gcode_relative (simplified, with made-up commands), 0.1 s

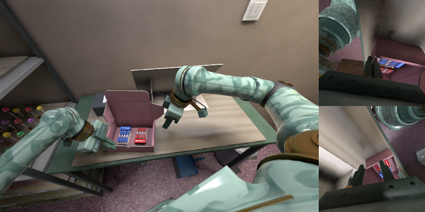R 384 -192 149, 15 23 -96, -72 70 6, 44. L 419 41 71, -23 -45 -86, 88 -47 0, 3. Base. Head -27 47. Camera 148 -37 542, 61 -31 -73, -45 -89 0

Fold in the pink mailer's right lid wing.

T1 G91 G1 X18.3 Y-13.9 Z4.7 A-0.7 B-2.8 C4.9 S44.4
T2 G91 G1 X0.0 Y0.0 Z0.0 A0.0 B0.0 C0.0 S0.0
